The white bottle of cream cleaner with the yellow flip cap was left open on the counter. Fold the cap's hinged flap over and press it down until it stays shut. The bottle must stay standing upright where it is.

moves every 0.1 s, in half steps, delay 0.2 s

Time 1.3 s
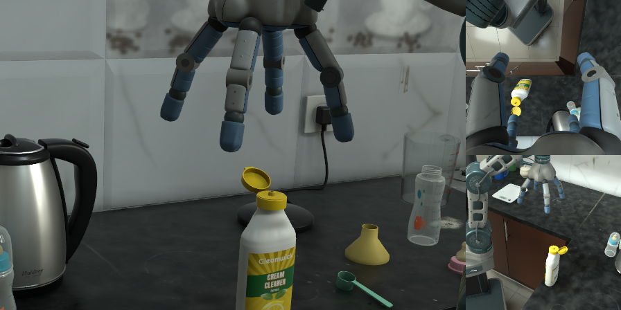C515 R511543450500600500403500526160t500407658i593500658m500593658r407500658e568517430

hold
Rt500508504i496500502m500496502r504500502
Rt500540511i480500508m500480508r520500508
Rt500574507i455500511m500455511r545500511
Rt500595488i444500508m500444508r556500508
Rt500581474i451500502m500451502r549500502
Rt500546478i471500499m500471499r529500499
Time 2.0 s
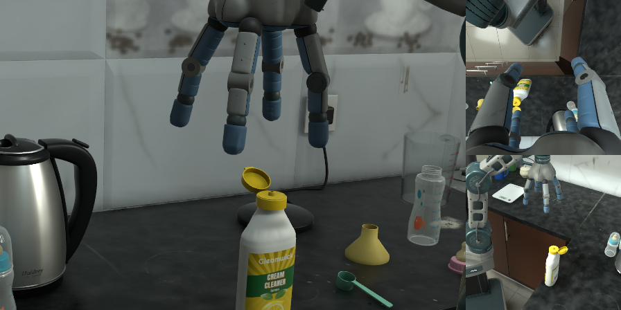C515 R511543450500600500403500526081t500464669i564500667m500564667r436500667e568517430

Ri493500500m500493500r507500500
Rt500507494i498500500m500497499r502500500
Rt500499500i494500493m500485492r506500493
Rt500490505i491500477m500484477r509500477
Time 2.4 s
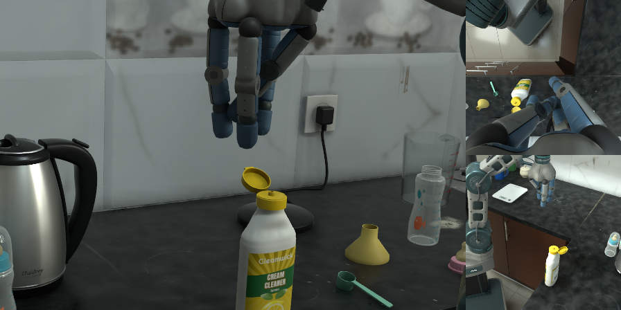C515 R511543450500600500403500526000t500522648i530500668m500535669r470500668e568517430

Rt500484508i492500462m500489461r508500462
Rt500483508i498500466m500493462r502500466
Rt500486507i502500477r498500477
Ri503500492m500500490r497500492
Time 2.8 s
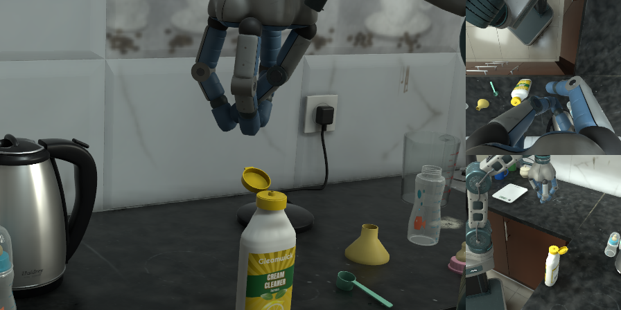C515 R511543450500600500403500526000t500512652i518500642m500528647r482500642e568517430

Rt500494502i502500496m500501495r498500496
Ri501500497m500500497r499500497
R500502510500490500500i500500497m500499497r500500497
R499506524502476501500
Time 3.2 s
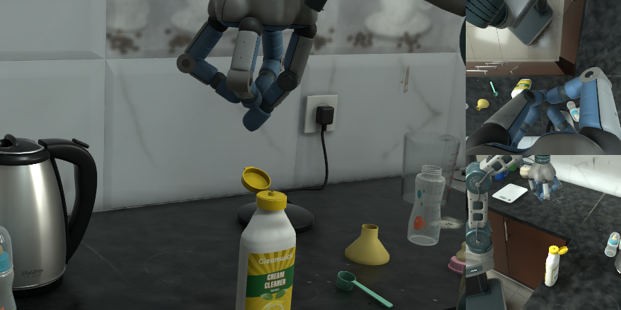C515 R511543450500600500403500526002t500501657i521500627m500522627r479500627e568517430

R499512543502460501500t500501500m500499499
R498516554502448501500m500499500
R496518563502440501500
R496518566503438500500
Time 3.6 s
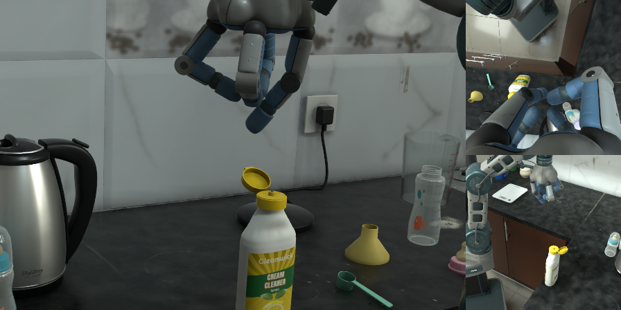C515 R510545456499600501400499505003t500500657i521500624m500521624r479500624e568517434

R498516564504438501500
R496516563504440501500
R498518564504440501500
R496518563504438501500
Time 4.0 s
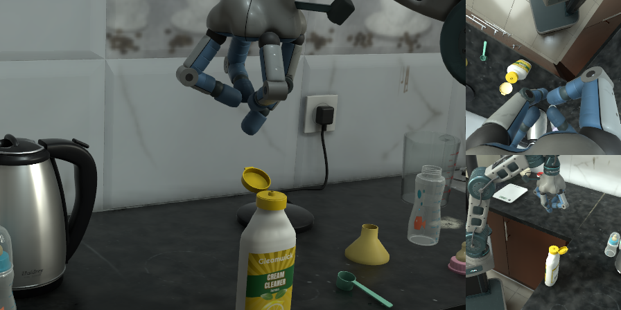C515 R510549470499600502408500461002t500500657i521500624m500521625r479500624e567519442

R496518563504438501500
R496516563504440501500
R498516564506440499500
R498518564506438499500
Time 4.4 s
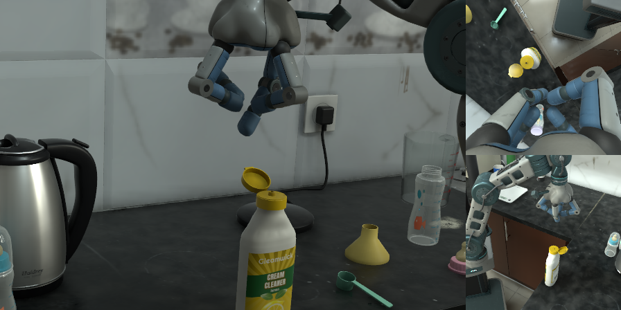C515 R509553483497600503434501425002t500500657i521500624m500521625r479500624e565522449

R498516557506444499500
R498512547503456500500
R499508530503472500500
R500504513503488500500
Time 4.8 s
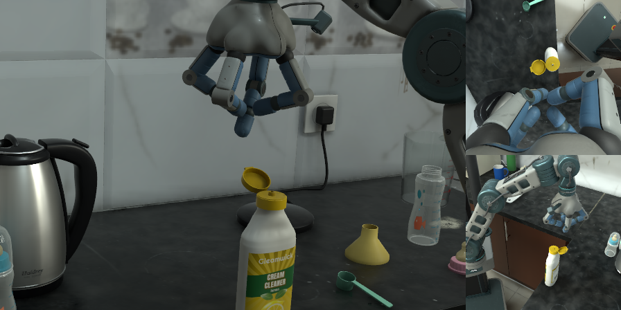C515 R508556496496600505470504405002t500500657i521500624m500521625r479500624e562526457

R500500503
hold
hold
R500508520
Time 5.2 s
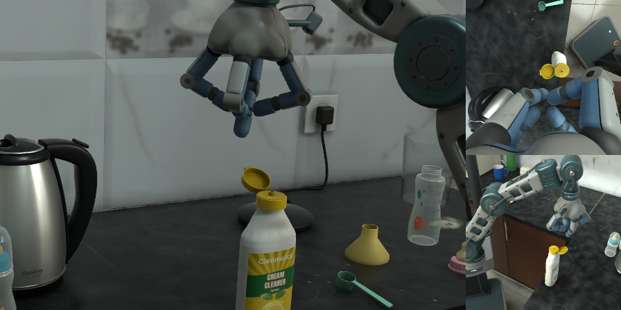C515 R508557499496600506479505402002t500500657i521500624m500521625r479500624e562526458

R499518543
R498530552
R498536544
R501544531
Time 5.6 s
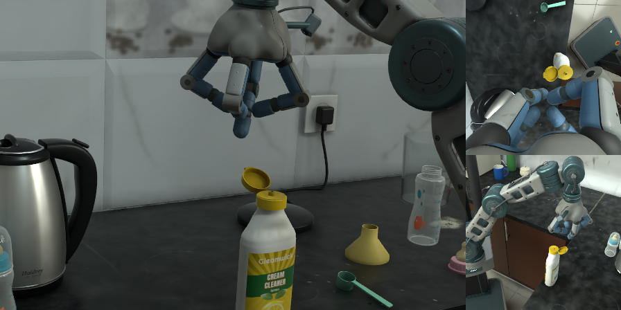C515 R508559504496600506479505402002t500500657i521500624m500521625r479500624e560529462

R502550520
R503550505
R505546494
R512532481
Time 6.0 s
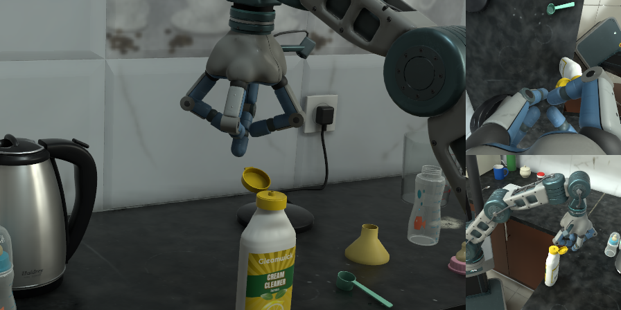C515 R508571510496600506479505402002t500500657i521500624m500521625r479500624e563529464

R518516474
R519496472499500502500
R515480474
R514470473
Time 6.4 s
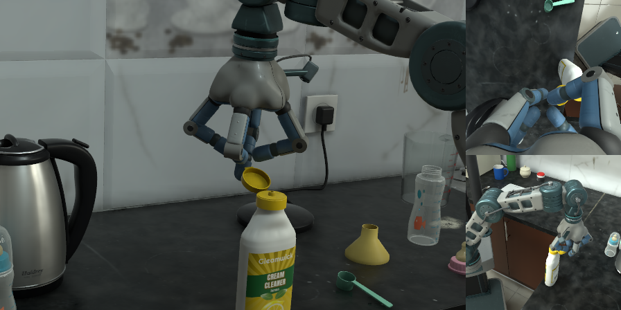C515 R511575506496600506479505402002t500500657i521500624m500521625r479500624e570527462

R518466471
R523472467
R523482465
R523494465
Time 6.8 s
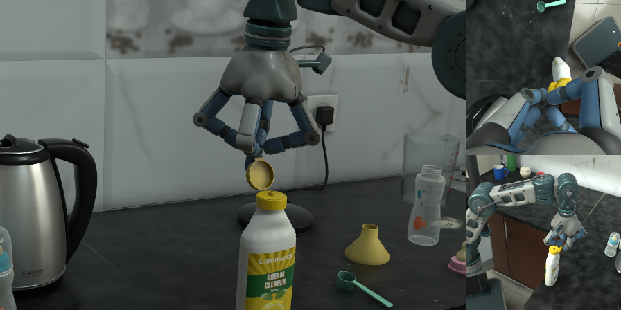C515 R514569501495600505479504402002t500500657i521500624m500521625r479500624e574522456

R522504466
R519512472
R515518478
R508520486
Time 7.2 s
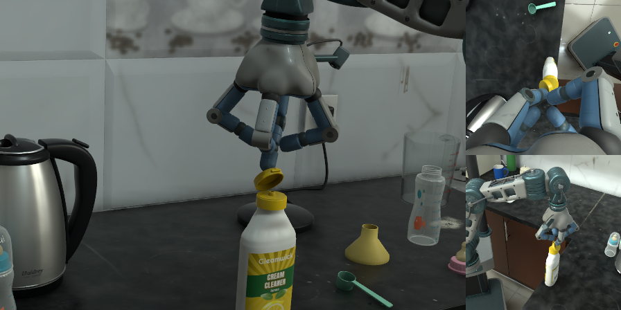C515 R518568493495600506479505402002t500500657i521500624m500521625r479500624e581520453

R504520495
R501516498
R500512500
R500506500
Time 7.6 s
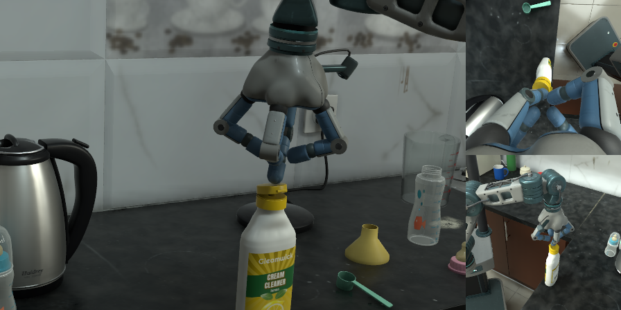C515 R520571491496600506479505402002t500500657i521500624m500521625r479500624e583522456

hold
hold
R500478503t500499501
R502452501e481474447
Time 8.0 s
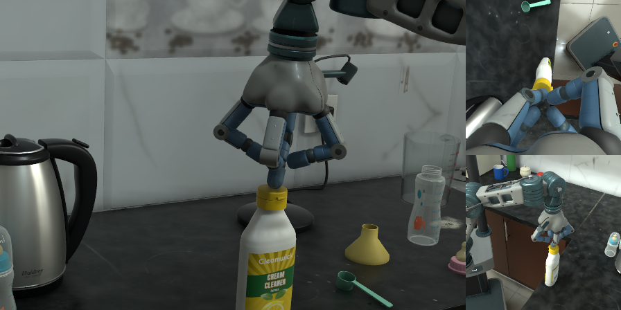C515 R520572491496600506479504402001t500501657i521500624m500521625r479500624e583522456

R503424490e479482453
R508404483e478496480
R517404485e478500495
R516420482
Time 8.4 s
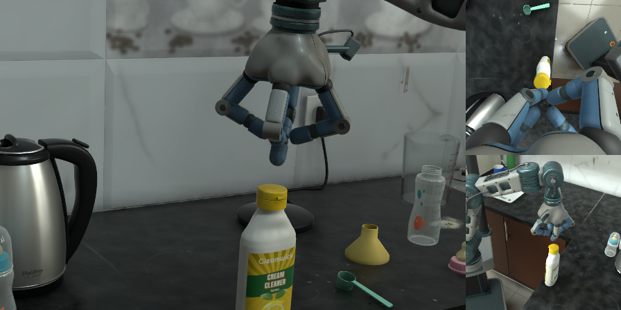C515 R521555490495600505479504402002t500500658i521500624m500521625r479500624e580518448

R510452485
R505482494
hold
hold
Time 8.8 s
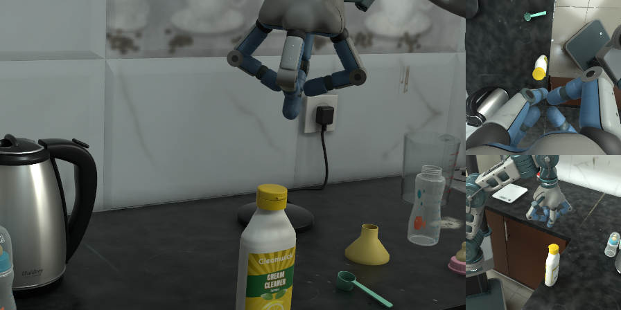C515 R523547487495600505479504402002t500500658i521500624m500521625r479500624e577519448

hold
hold
hold
hold
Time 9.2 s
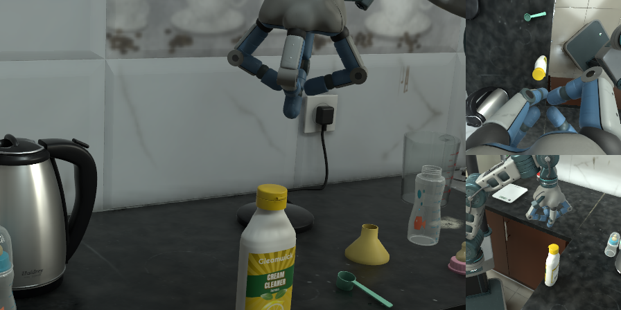C515 R523547487496600505479504402002t500500658i521500624m500521625r479500624e577519448

hold
hold
hold
hold
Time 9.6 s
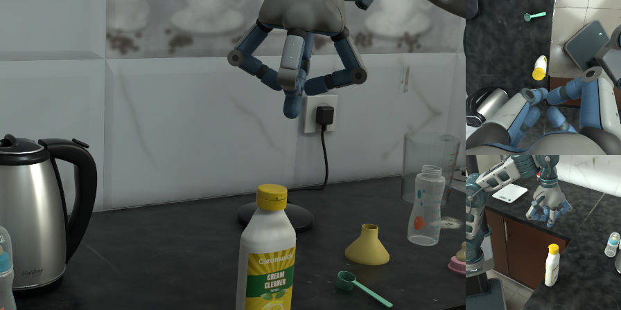C515 R523547487496600505479504402002t500500658i521500624m500521625r479500624e577519448

done
